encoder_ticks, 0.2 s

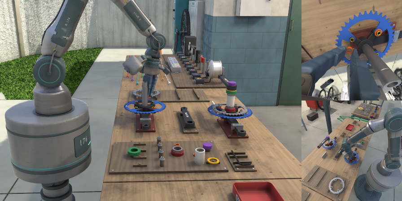R joints -29 20 120 -3 51 -137, 384 184 85, -16 -13 -98, -19 -97 16, 17. Torso joints 159. Base. Camera 756 -1114 513, -25 92 -32, 97 26 0
1720,2277,3417,2017,2626,485,17,159,0,0,2048

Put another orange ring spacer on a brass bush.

1727,2286,3408,2010,2624,483,15,159,0,0,2048
